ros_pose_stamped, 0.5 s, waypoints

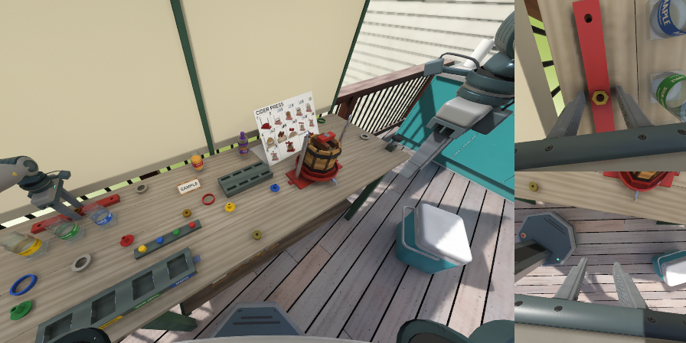R 417 -379 376, 0 0 -100, 50 -87 0, 49. L 532 756 20, 0 0 -100, -86 -50 0, 59. Base. Head -1 46. Camera 135 0 664, 69 -1 -72, -2 -100 0
right_pose: {position: {x: 0.4168, y: -0.3795, z: 0.3760}, orientation: {x: -0.966, y: -0.258, z: -0.001, w: 0.002}}
right_gripper: {position: 0.0492}
left_pose: {position: {x: 0.5322, y: 0.7556, z: 0.0196}, orientation: {x: -0.867, y: 0.499, z: 0.001, w: 0.000}}
left_gripper: {position: 0.0586}
base: {forward: 0.0000, left: 0.0000, turn_left: 0.000}
head: {pan: -0.019, tilt: 0.804}

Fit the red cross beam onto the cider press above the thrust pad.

left_pose: {position: {x: 0.5324, y: 0.7558, z: 0.0146}, orientation: {x: -0.867, y: 0.499, z: 0.001, w: 0.001}}
left_gripper: {position: 0.0186}
